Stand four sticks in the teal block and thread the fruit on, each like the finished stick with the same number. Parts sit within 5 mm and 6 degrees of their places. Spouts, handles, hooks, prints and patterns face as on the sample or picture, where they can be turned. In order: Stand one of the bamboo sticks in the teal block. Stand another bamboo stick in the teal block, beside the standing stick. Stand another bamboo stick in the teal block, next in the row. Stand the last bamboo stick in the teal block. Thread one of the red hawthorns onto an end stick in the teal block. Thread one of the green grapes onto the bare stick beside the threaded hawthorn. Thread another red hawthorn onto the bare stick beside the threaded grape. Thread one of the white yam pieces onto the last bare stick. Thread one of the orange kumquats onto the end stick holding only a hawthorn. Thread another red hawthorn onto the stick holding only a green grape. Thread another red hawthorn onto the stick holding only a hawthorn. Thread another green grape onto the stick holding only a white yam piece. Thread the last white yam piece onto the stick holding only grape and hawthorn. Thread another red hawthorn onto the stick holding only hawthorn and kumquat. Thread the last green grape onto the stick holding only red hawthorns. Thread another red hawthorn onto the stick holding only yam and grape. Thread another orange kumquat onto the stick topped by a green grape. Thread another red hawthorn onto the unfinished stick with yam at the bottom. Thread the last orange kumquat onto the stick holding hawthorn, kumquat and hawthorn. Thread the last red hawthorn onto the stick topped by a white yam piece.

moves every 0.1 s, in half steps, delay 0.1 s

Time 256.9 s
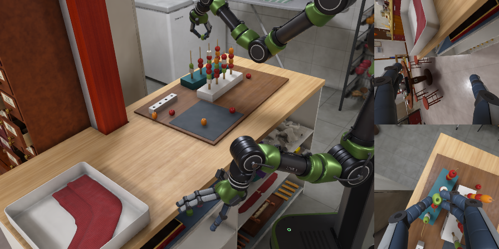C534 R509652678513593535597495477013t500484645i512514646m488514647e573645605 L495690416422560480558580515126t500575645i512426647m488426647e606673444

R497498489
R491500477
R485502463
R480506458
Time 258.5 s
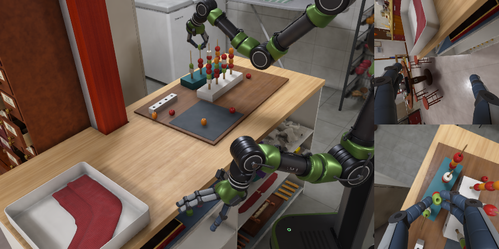C534 R504664670513593535597495477013t500485645i512515646m488514647e574651598 L495690415422560480558580515126t500575645i512426647m488426647e606673444

R503560500
R503556500
R503544500
R503534497
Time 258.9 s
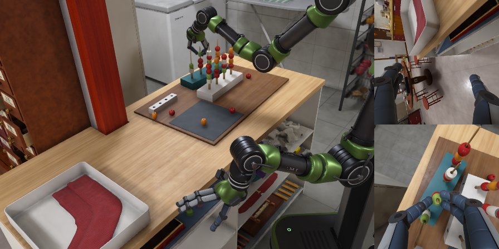C534 R504672670513593535597495477013t500485645i512515646m488514647e576653597 L495690415422560480558580515126t500575645i512426647m488426647e606673444

R503520497
hold
hold
hold
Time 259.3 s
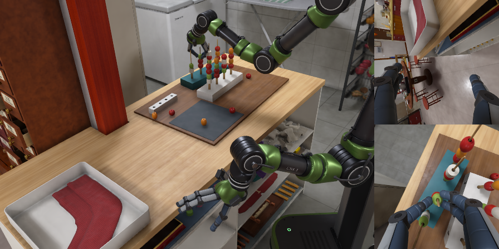C534 R504675670513593535597495477012t500485645i512514646m488514647e577654596 L495690415422560480558580515126t500575645i512426647m488426647e606673444

hold
R501502501t500503499i500498499m500497499
R503500500t500499500i500500501m500500501
R503498500t500498500i500502500m500502500
R503494500t500497500i500503500m500503500
R506480494t500497500i500504500m500504500
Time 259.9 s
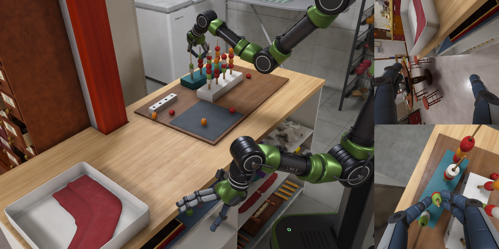C534 R504675670513593535597495477016t500482645i512516647m488516647e577654596 L495690415422560480558580515126t500575645i512426647m488426647e606673444

R508460489500498503500t500492500i500508500m500509500
R514430477500496503500t500489500i500511500m500512499
R519408466497494503500
R523396447497492503500
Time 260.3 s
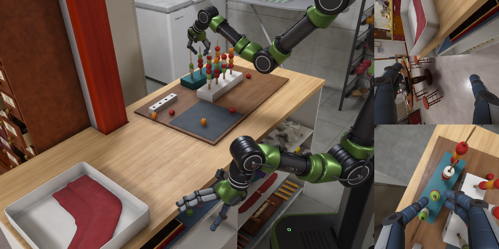C534 R505668668512593535598496478034t500474645i512525647m488525647e577654596 L495690416422560480558580515126t500575645i512426647m488426647e606673444

R523400428496492501500m500502500
R520422402496490501500
R517448380494490503500
R514478365494490503500
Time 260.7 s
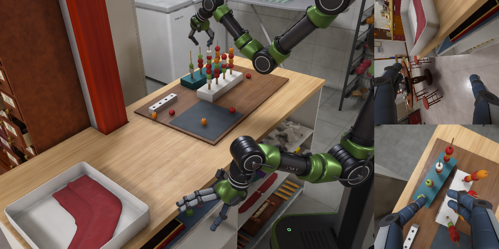C534 R509652653508594534599498484041t500471645i512528647m488529646e576655593 L495690416422560480558580515126t500575645i512426647m488426647e606673444

R514502360493490501500
R517520363493490501500
R524534367492490500500
R537552379493490501500
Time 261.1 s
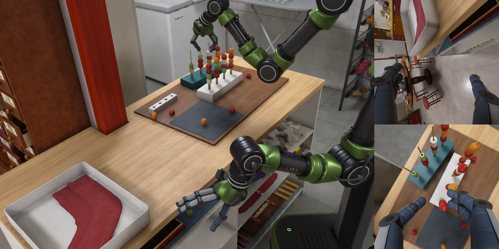C534 R511654630504595531600499490041t500471645i512528647m488529646e580661582 L495690415422560480558580515126t500575645i512426647m488426647e606673444

R550566392493490501500
R557580402493492501500
R560584407492492500500
R558588409492492500500
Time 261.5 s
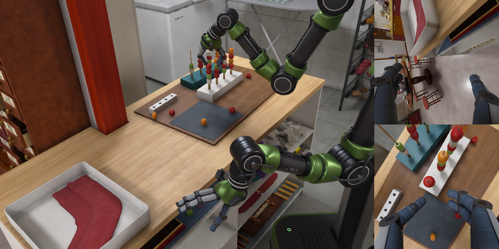C534 R519667613502596527600499495041t500471645i512528647m488529646e595670571 L495690415422560480558580515126t500575645i512426647m488426647e606673444

R558588409492492500500
R558590409493492499500
R558590409493492499500
R557588413493492499500
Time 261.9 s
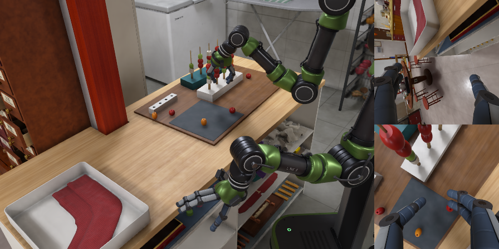C534 R528682597501597524600498500041t500471645i512528647m488529646e614674562 L495690415422560480558580515126t500575645i512426647m488426647e606673444

R553582420494494500500
R543570436
R533554452
R519534471
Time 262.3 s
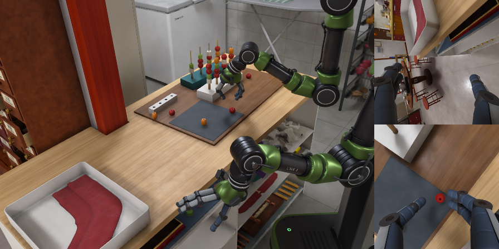C534 R535693587501598522600498503041t500471645i512528647m488529646e627675558 L495690415422560480558580515126t500575645i512426647m488426647e606673444

hold
hold
hold
hold
hold
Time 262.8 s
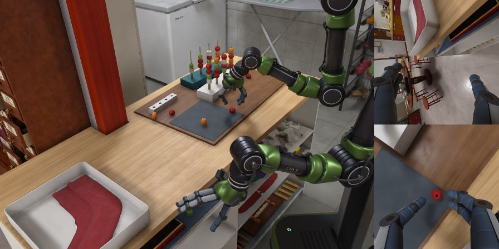C534 R537696584501598521600498503041t500471645i512528647m488529646e632674557 L495690415422560480558580515126t500575645i512426647m488426647e606673444

hold
hold
R503500503
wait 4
R500512500t500501500i500499500
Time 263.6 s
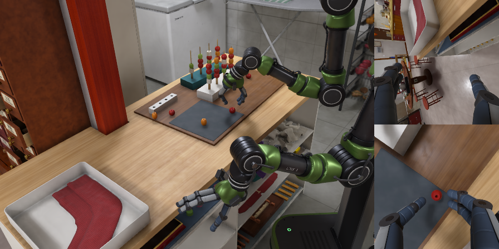C534 R537696584501598521600498503041t500471645i512528647m488529646e632674557 L495690415422560480558580515126t500575645i512426647m488426647e606673444

R500524497t500504499i500496499m500497499
R500536497t500501500i500499500m500499500
R500540497t500503500i500497500m500497500
R501538499t500501501m500498501
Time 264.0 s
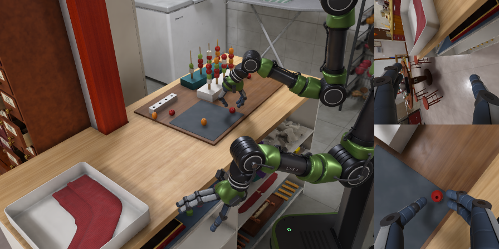C534 R537701584501598521600498503037t500473645i512526646m488527646e634674557 L495690415422560480558580515126t500575645i512426647m488426647e606673444

R503530500t500501500m500499500
Rt500505499i500496499m500496499
Rt500501500i500500501m500499500
Rt500499500i500501500
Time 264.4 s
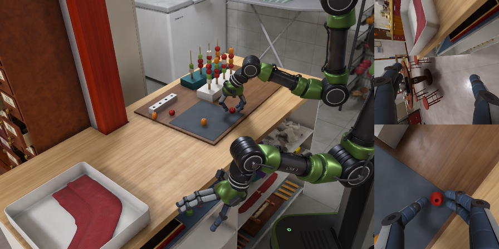C534 R537705584501598521600498503031t500476645i512523646m488524646e635674556 L495690415422560480558580515126t500575645i512426647m488426647e606673444

Rt500498501
Ri500501500
hold
Rt500505500i500495500m500495500
Ri500495500
Rt500505500i500495500m500495500
Rt500505500i500495500m500495500
Rt500505500i500495500m500495500
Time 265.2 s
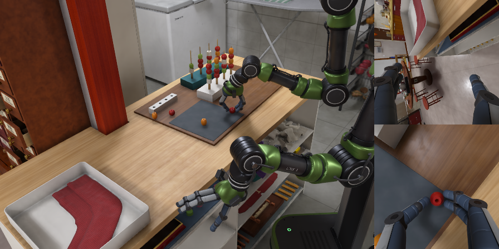C534 R537705584501598521600498503024t500479646i512520647m488520646e635674556 L495690415422560480558580515126t500575645i512426647m488426647e606673444

Rt500505500i500495500m500495500
Rt500501500i500499500m500499500
Rt500504498i500498499m500497499
Rt500508497i500495498m500494498
Rt500510496i500493497m500493497
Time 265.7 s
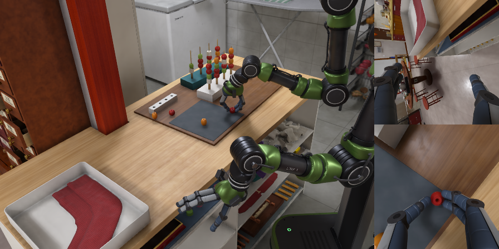C534 R537705584501598521600498503020t500481646i512518647m488518647e635674556 L495690415422560480558580515126t500575645i512426647m488426647e606673444

R500492500t500508497
R500480500t500508497m500492497
R493464507i500494498
R478452520m500493498
